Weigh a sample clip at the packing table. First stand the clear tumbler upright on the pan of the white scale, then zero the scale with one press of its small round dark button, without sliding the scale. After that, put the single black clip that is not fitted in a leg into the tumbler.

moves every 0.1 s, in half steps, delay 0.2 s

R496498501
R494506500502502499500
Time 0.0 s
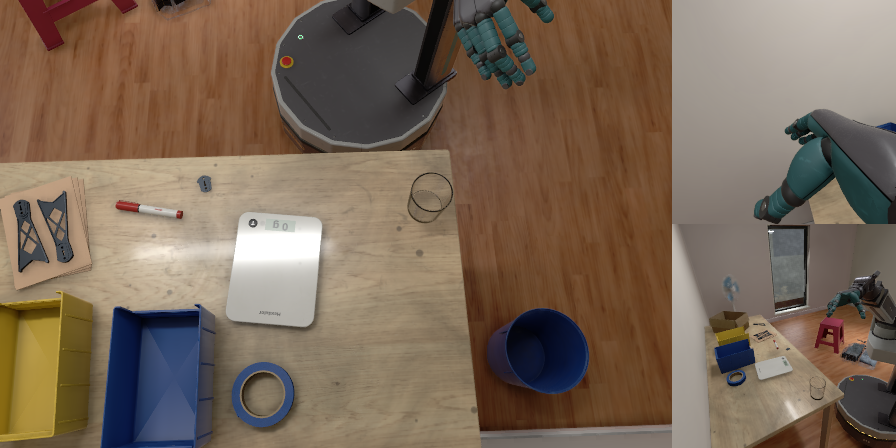C573 R562637351575548454460478411093t515490622i521603619m504605623r487605619l472601598e529635419

R491518496504508501500
R487536489507516502500
R485552483511524503500
R483562484515528502500
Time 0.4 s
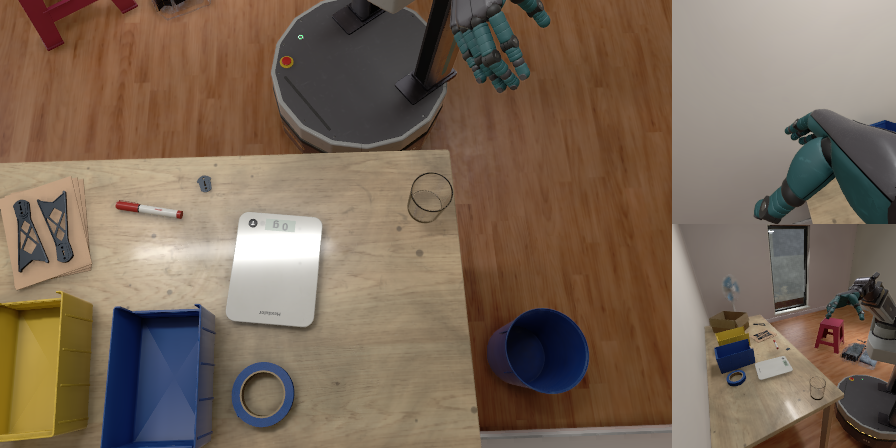C573 R561640350573550452456480412093t515490622i521603619m504605623r487605619l472602598e529636419

R482562488516530504500
R482562495516532504500
R483562499516534504500
R484564502518532503500
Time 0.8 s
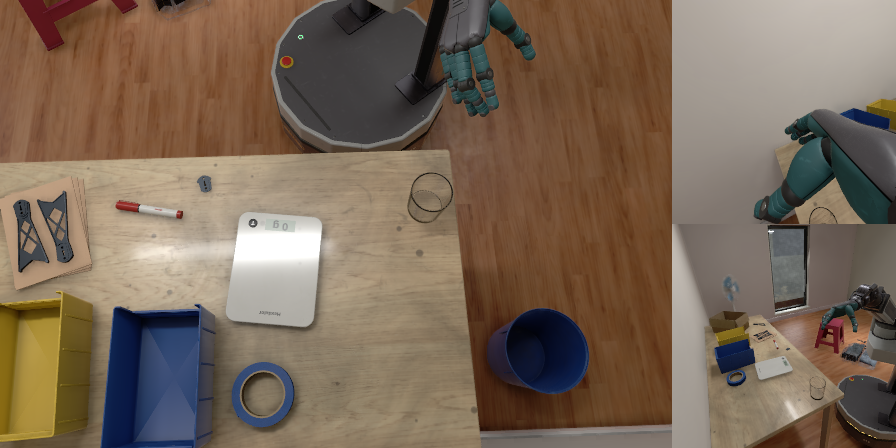C573 R557653347561556444440487421093t515490622i521603619m504605623r487605619l472602598e534642419

R482564503518532505500
R481564505518532505500
R483564507518532503500
R480568512518532503500
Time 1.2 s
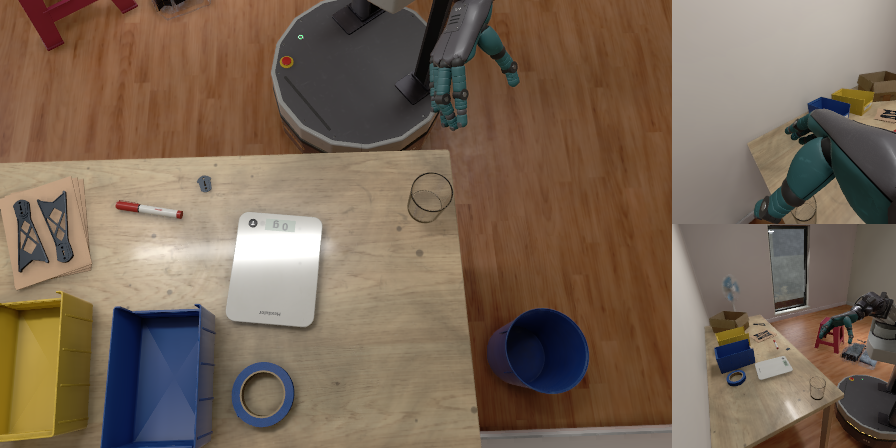C573 R554667347546565439423494436093t515490622i521603619m504605623r487605619l472602598e541648419

R479572512516532504500
R475576515518532505500
R474582518518532505500
R473586514518532503500
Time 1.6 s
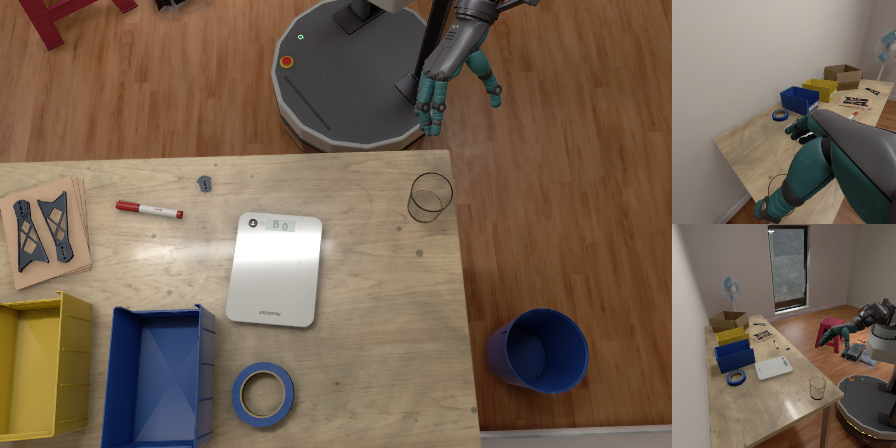C573 R549682349530572438411498455093t515490622i521603619m504605623r487605619l472602598e548655417

R474592510518530503500
R479592498513522503500
R484586486507512502500
R490568480
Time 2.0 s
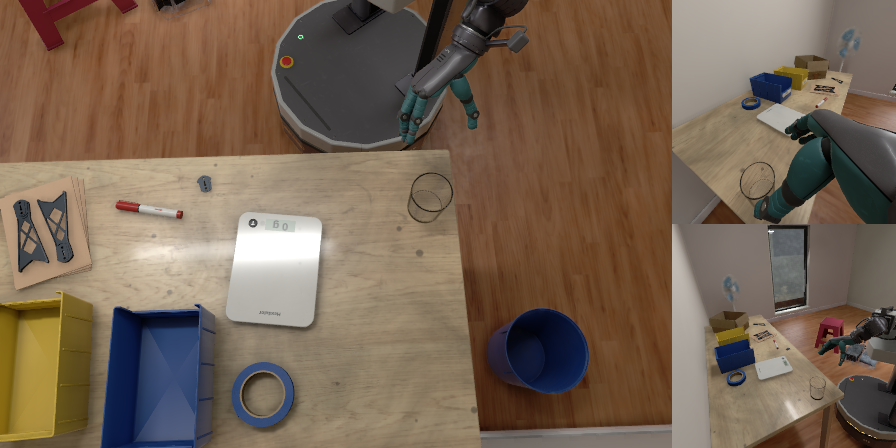C573 R544701352515580442403500476093t515490622i521603619m504605623r487605619l472602598e552666413

R496544480
R499524488
R498510494
R499502498
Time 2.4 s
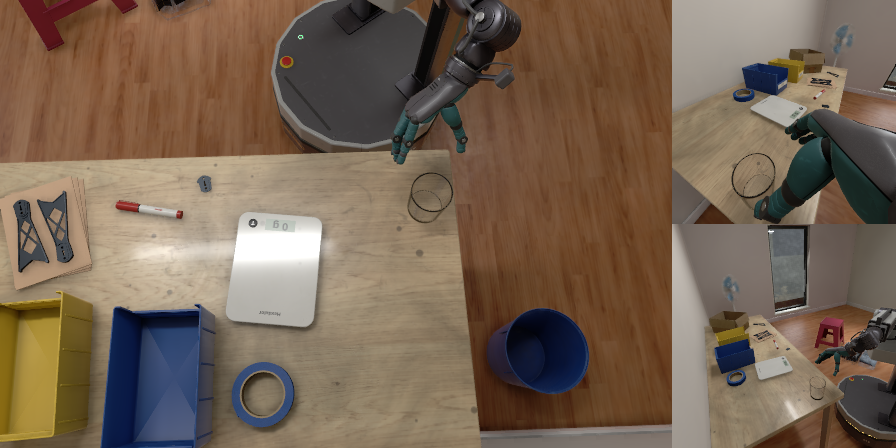C573 R543713348512581443402500479093t515490622i521603619m504605623r487605619l472602598e553677409

hold
hold
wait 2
R496498499
R494498500
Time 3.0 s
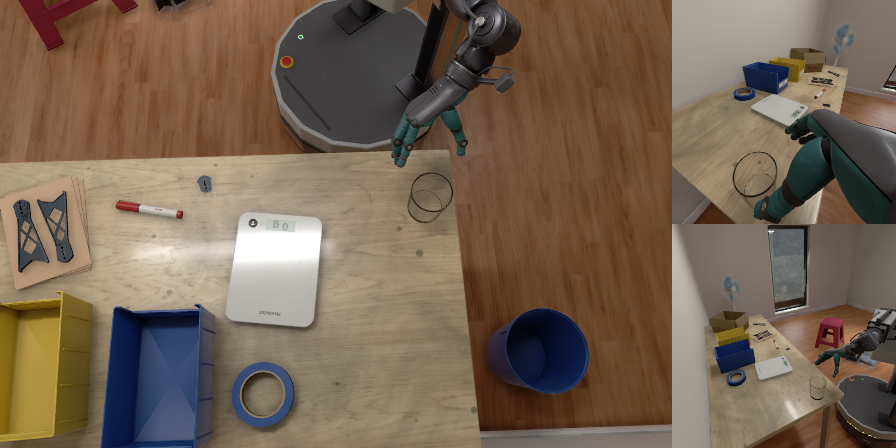C573 R543714348512581443402500479093t515490622i521603619m504605623r487605619l472602598e553678408

hold
hold
R498500499
R498510494
R500524485
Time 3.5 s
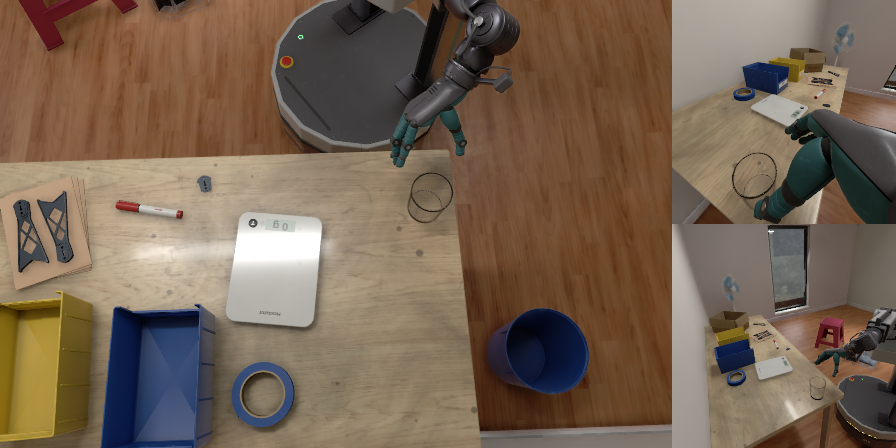C573 R543714347512581443402500479093t515490622i521603619m504605623r487605619l472602598e553678408

R503544472
R506558461501500498500
R507562459
R506556463
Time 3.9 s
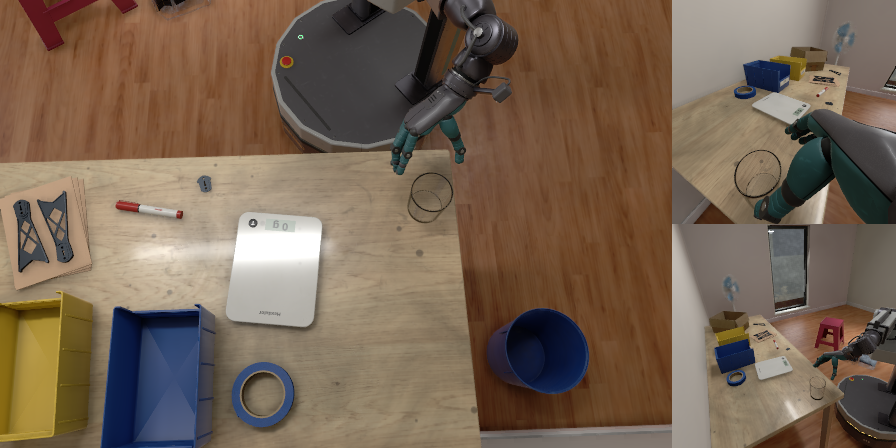C573 R543719344512581443402500479093t515490622i521603619m504605623r487605619l472602598e553682405

R504544472
R502530479
R500520485
R499512490
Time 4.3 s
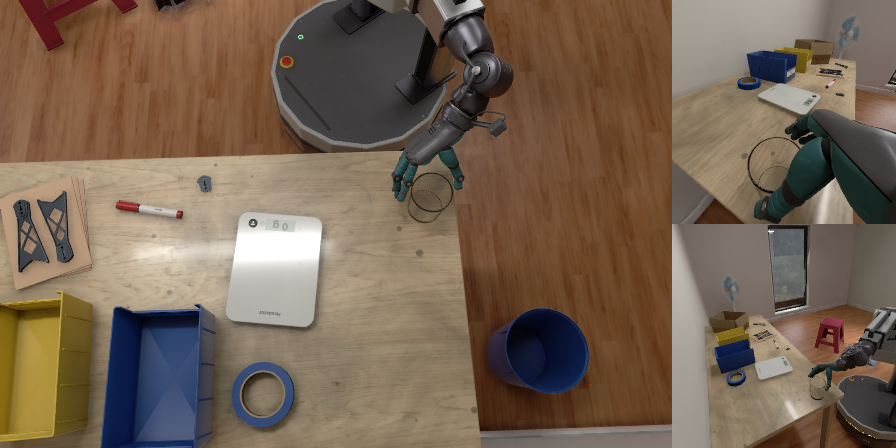C573 R545731336513582444402501479093t515490622i521603619m504605623r487605619l472602598e555692397

hold
hold
hold
Rt500503500i500497501m500497500r500497500l500498501
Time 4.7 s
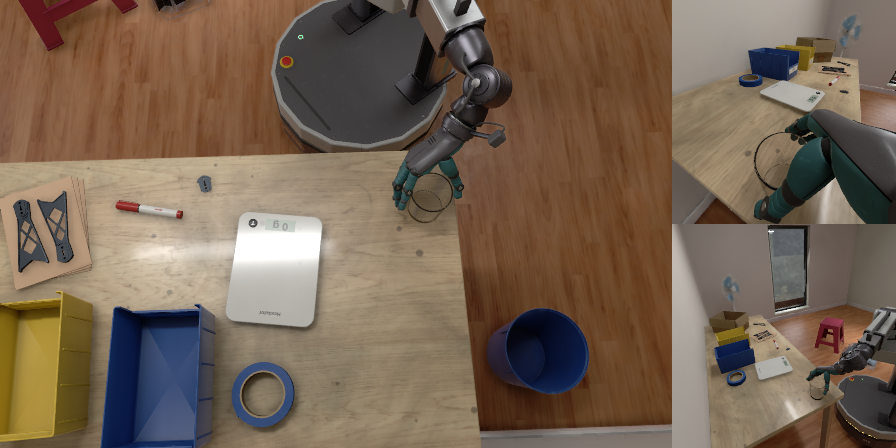C573 R545734334513582444402501479093t515490622i521603619m504605623r487605619l472602598e556694394

Rt500505500i500496501m500495500r500495500l500497502
Ri500496501m500495500
Rt500505500m500495500r500496500
Rt500504500m500495500r500496500l500497501
Rt500505500m500495500r500495500l500497502
Rt500505500i500499501m500495500r500496500
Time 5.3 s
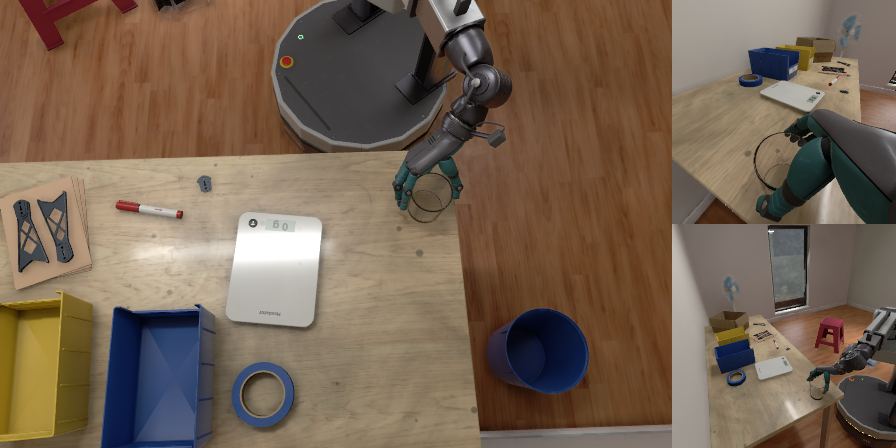C573 R545734334513582444402501479088t515496622i521599620m504599623r488600620l472598600e556694395

Rt500505500i500496501m500495500r500496500l500501500
Rt500499500i500501500m500495500r500496500l500499501
Ri500499500m500495500r500496500l500497502
Rt500498500m500495500r500496500
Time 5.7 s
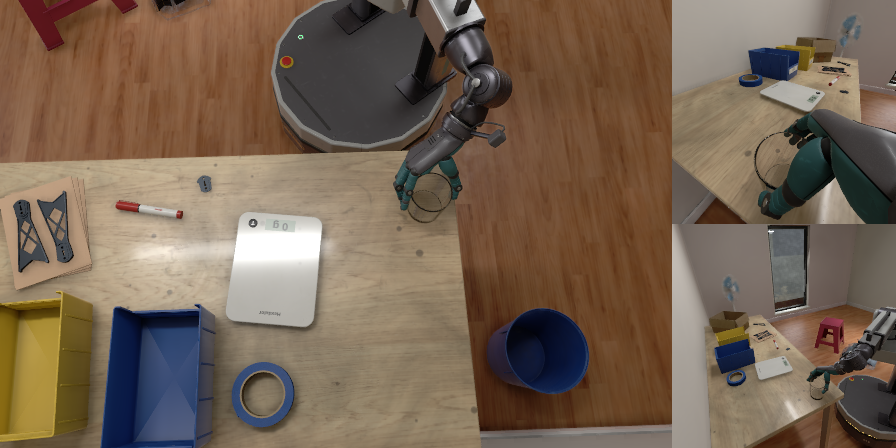C573 R545734334513582444402501479081t515500622i521598621m504594623r488595620l472596601e556694395

Rm500495500r500496500l500496502
Ri500501500m500495500r500496500l501496502
Ri500498501m499500500r500496500l501496502
Ri500494502m500501500r500496500l500496501
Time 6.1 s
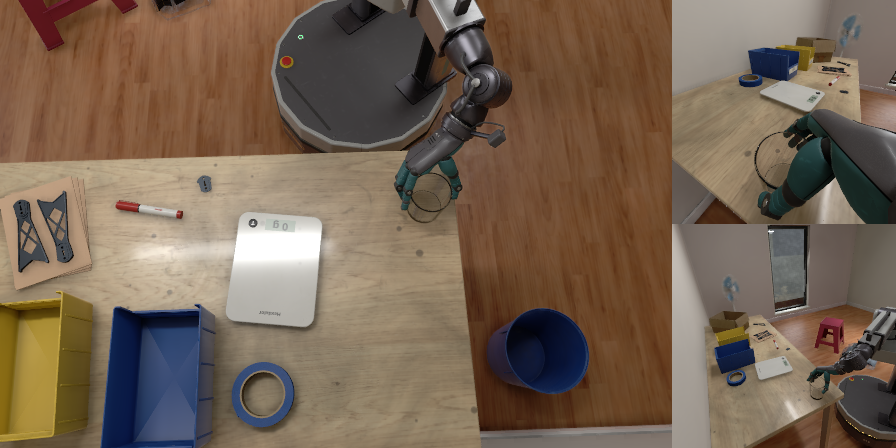C573 R545734334513582444402501479079t515498622i521597621m504588623r488589620l472592603e556694395

Ri500498501m500501500r500496500l500496501
Rt500502500m500499500r500501500l500499500
Rt500509501i500498501m500497500
Rt500516500i500493501m500495499
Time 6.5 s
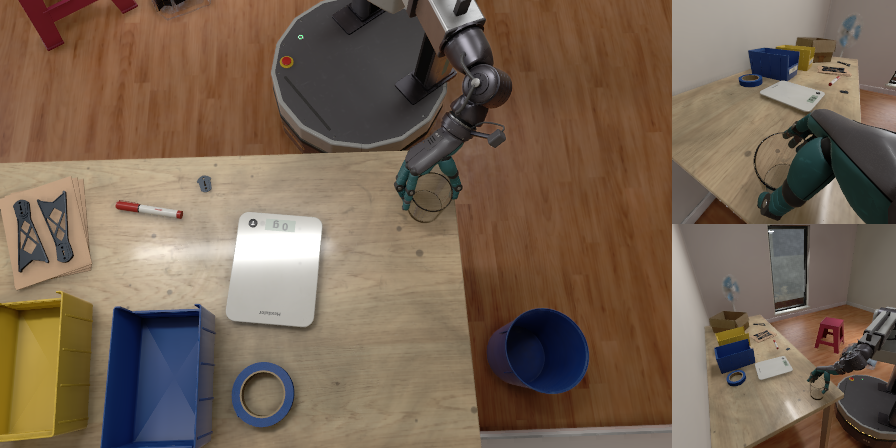C573 R545734334513582444402501479079t515498622i521595622m504588623r488585620l472587605e556694395

Rt501520500i500490501m500494499
Rt500518500i499491502
Rt500521499i499488502m500488499r500497500l500498501
Rm500487499r500495500l500495502
Rt500522498m501489499r500495500
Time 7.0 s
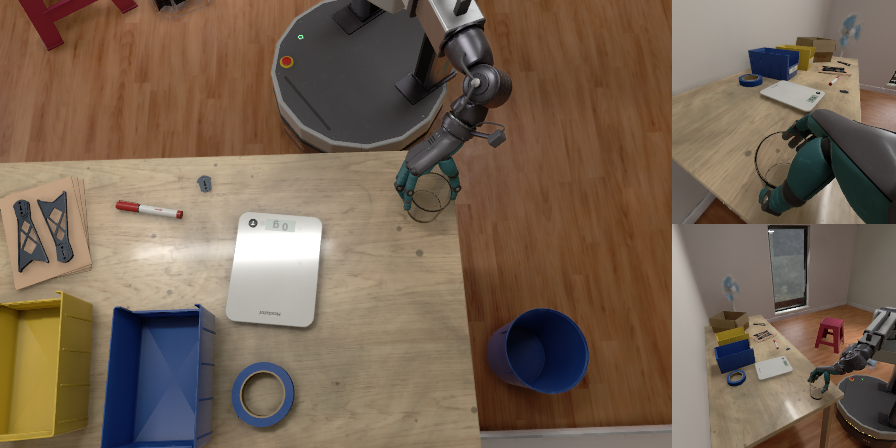C573 R545734334513582444402501479073t515502622i521593622m504587623r488587620l472588604e556694395

R498500501l500497501
R498492501
R498476499
R488454495500502500500
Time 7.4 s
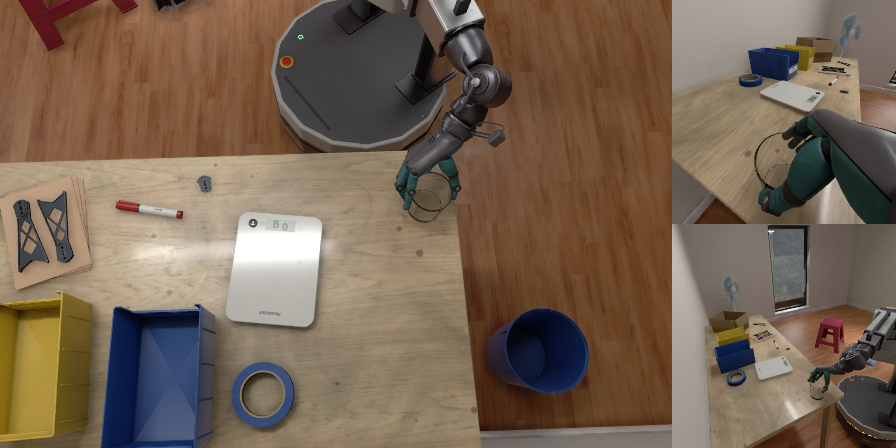C573 R545734334513582444402501479073t516501623i521593622m504586623r488584620l472583606e556694395

R471432487500504500500
R448430477500508500500
R426446465500510500500
R411470457498514501500
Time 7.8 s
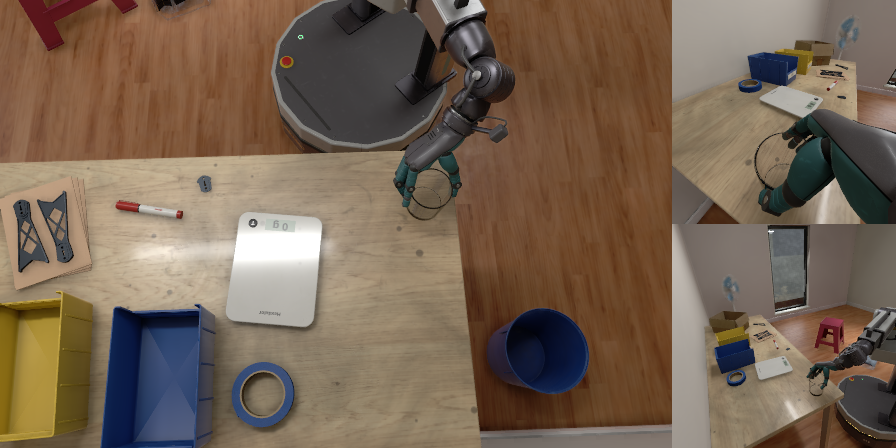C573 R543726333512582444402501480073t515501623i521593622m504586623r488584620l472583606e554687393

R406490454498516501500
R406498454498518501500
R406500454501520502500
R406500454501520502500
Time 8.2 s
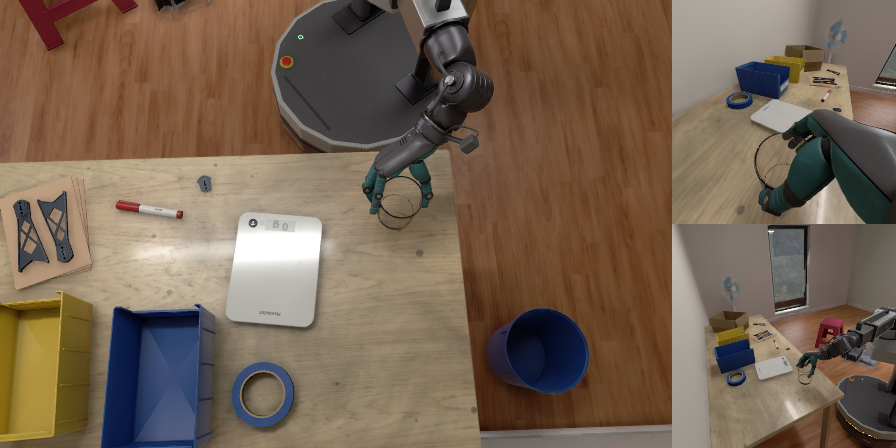C573 R524719323506582442400501491073t515501623i521593622m504586623r488584620l472583606e540682381

R405500452500518500500
R405500452498518501500
R406500454498518501500
R406502454500518500500
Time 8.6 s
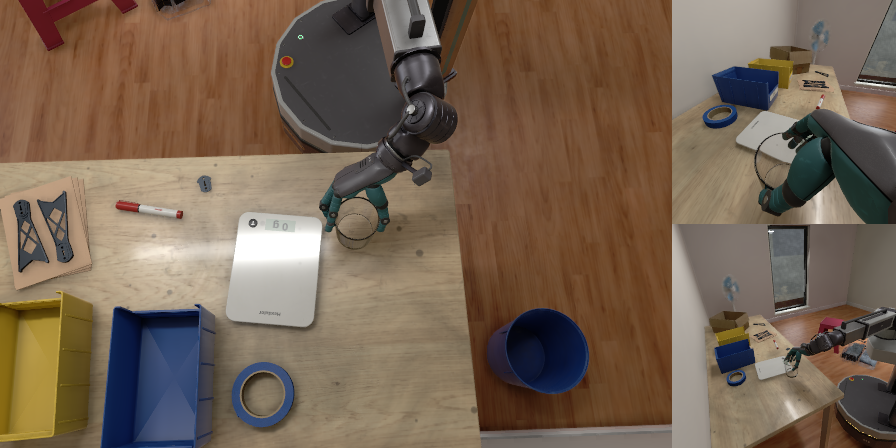C573 R504719313498582442400500504073t515501623i521593622m504586623r488584620l472583606e528682368

R404502454500516500500
R406506454501512502500
R411510457499508502500
R427518462498504501500t499523498i500489501m500490499r500498500
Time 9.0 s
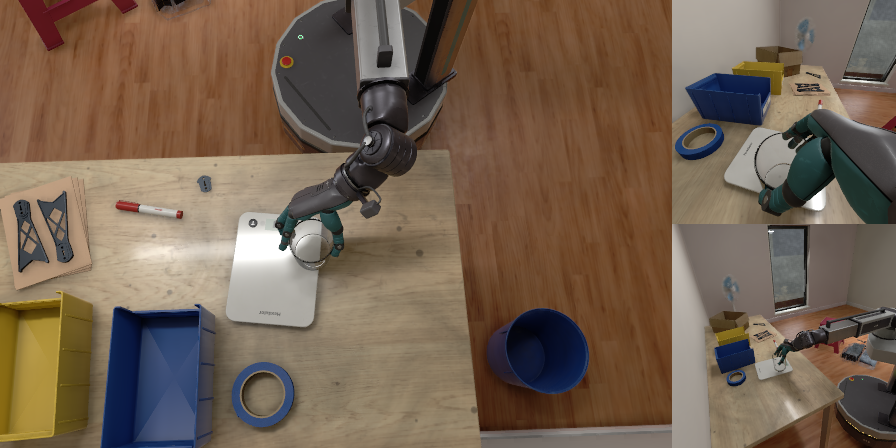C573 R484720304491582443401500516073t515501623i521593622m504586623r488584620l472583606e514683354

R450526477
R471528487
R489520497
R496510501
